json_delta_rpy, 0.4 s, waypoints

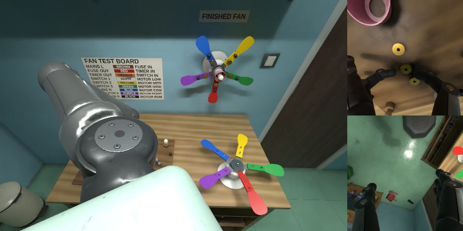R 521 -270 453, 0 0 -100, 0 100 0, 126, tips 0 -75 145, 23 74 147, 0 74 147, -23 74 147. L 144 574 26, 2 -2 -100, -45 89 -3, 35, tips 0 27 129, 23 -103 129, 0 -25 131, -23 -103 129. Base. Head 64 42. Camera 89 76 784, 33 66 -67, 90 -44 0

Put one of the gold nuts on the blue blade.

{"right": {"position": {"x": 0.7, "y": 0.2, "z": 0.0}}, "left": {"position": {"x": 0.2, "y": 1.1, "z": -19.5}, "rotation": {"roll": -0.1, "pitch": 0.2, "yaw": 0.0}, "thumb": {"thumb_x": 0.0, "thumb_y": -0.6, "thumb_z": -0.7}, "index": {"index_x": 0.0, "index_y": 0.7, "index_z": 0.6}, "middle": {"middle_x": 0.0, "middle_y": -0.2, "middle_z": 0.0}, "ring": {"ring_x": 0.0, "ring_y": 0.1, "ring_z": 0.2}}}
